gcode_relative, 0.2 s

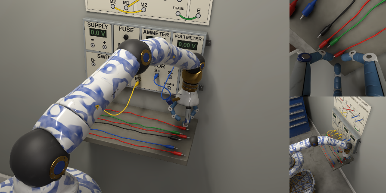R 640 -206 860, -2 5 -100, 94 35 0, 23, tips 0 -21 133, 16 9 132, -17 10 133. Base. Camera -290 -312 1456, 85 25 -47, 30 -95 5

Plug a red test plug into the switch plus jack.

G91 G1 X5.2 Y-3.9 Z0.3 A0.2 B0.5 C-4.9 S16.9
M100 (thumb) 0.0 1.4 -0.7
M100 (index) -2.7 -2.2 -2.2
M100 (middle) 2.4 -1.4 -1.5
